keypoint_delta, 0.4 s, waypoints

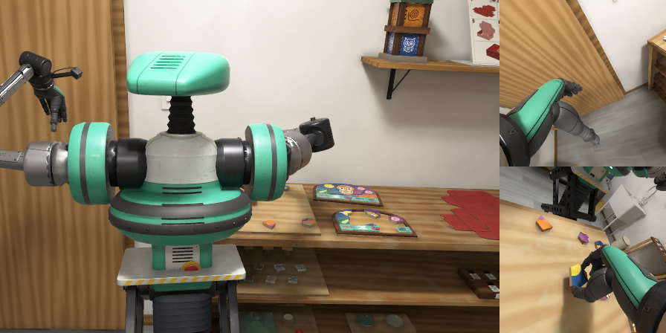R 36 622 1464, -1 100 -1, -57 -2 -82, 26, tips 15 17 125, 16 72 125, 6 44 70, -10 40 63, -21 39 56. L -580 353 1313, 0 100 1, 16 1 -99, 96, tips 15 12 123, 21 -106 124, 4 -106 125, -13 -107 122, -28 -104 102. Base. Camera 681, 2 33 94, 100 -5 0

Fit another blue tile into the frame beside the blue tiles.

R571489484504499476499500528t501510499i501491499m500500496r500500496l500500497 L500500500 B500500500
